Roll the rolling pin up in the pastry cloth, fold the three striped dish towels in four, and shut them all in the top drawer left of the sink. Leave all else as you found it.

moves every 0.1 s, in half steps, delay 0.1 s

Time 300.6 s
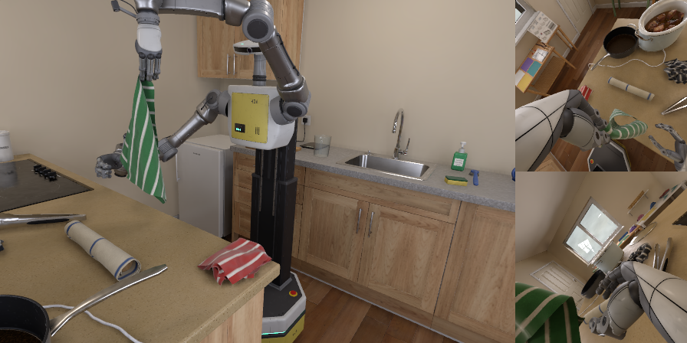C517 R377577512569507428428500431043t514521634i525580635m506580636r489581632e383590648 L413497497480587546464450579000t517457635i526446636m506448636r489448632e500450520

Lt502482493
Lt502482493
Lt502482494
Lt502482494
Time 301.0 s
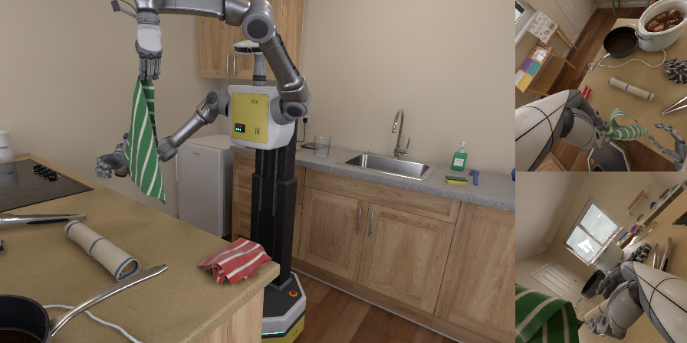C517 R377577512569507428428500431043t514521634i525580635m506580636r489581632e383590648 L413497497480587546464450579000t517457635i526446636m506448636r489448632e500450520

Lt502482494
Lt502482493
Lt502482493
Lt502482494
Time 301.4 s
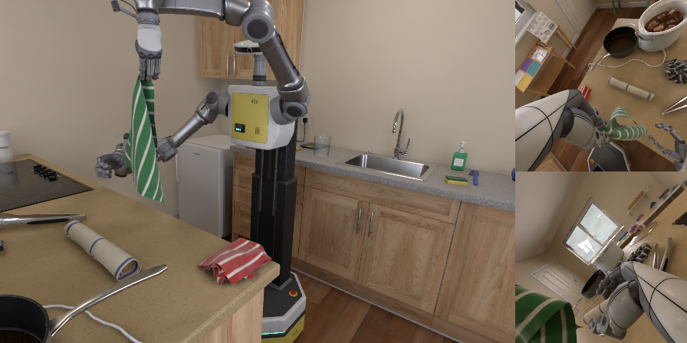C517 R377577512569507428428500431043t514521634i525580635m506580636r489581632e383590648 L413497497480587546464450579000t517457635i526446636m506448636r489448632e500450520

Lt502482494
Lt502482494
Lt502482493
Lt502482493
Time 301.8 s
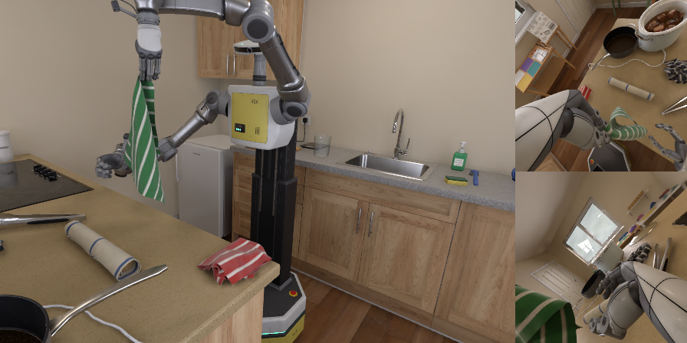C517 R377577512569507428428500431043t514521634i525580635m506580636r489581632e383590648 L413497497480587546464450579000t517457635i526446636m506448636r489448632e500450520

Lt502482494
Lt502482494
Lt502482494
Lt502482493
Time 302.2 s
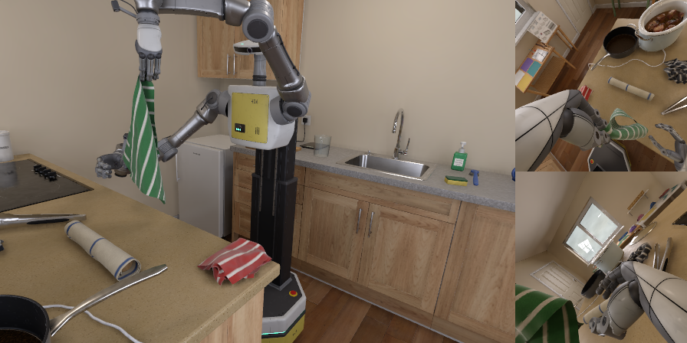C517 R377577512569507428428500431043t514521634i525580635m506580636r489581632e383590648 L413497497480587546464450579000t517457635i526446636m506448636r489448632e500450520

Lt502482493
Lt502482494
Lt502482494
R503496500 Lt502482494
R497488482 Lt502482493
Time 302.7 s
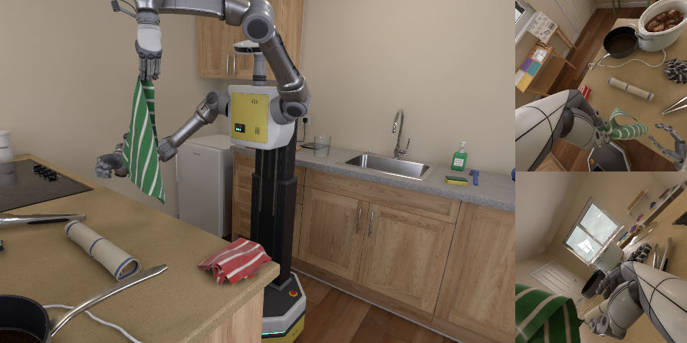C517 R377577512569507428428500431043t514521634i525580635m506580636r489581632e383590648 L413497497480587546464450579000t517457635i526446636m506448636r489448632e500450520

R488478458e497494445 Lt502482493
R489472446e495490435 Lt502482494
R498474448 Lt502482494
R513476458 Lt502482494
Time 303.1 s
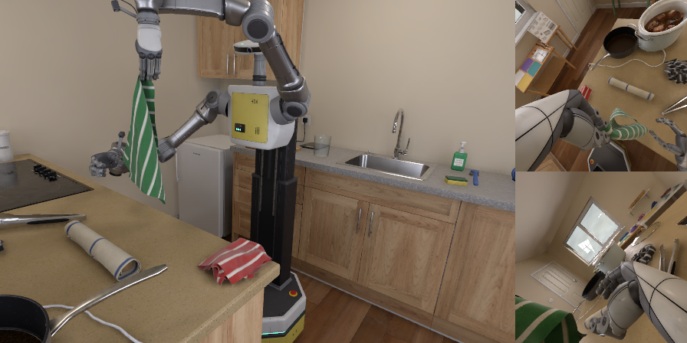C517 R375574505570507429428500430043t514521634i525580635m506580636r489581632e382589640 L413497497480587546464450579000t517457635i526446636m506448636r489448632e500450520

R527476468 Lt502482493
R536478473 Lt502482493
R540480472 Lt502482494
R535488478 Lt502482494
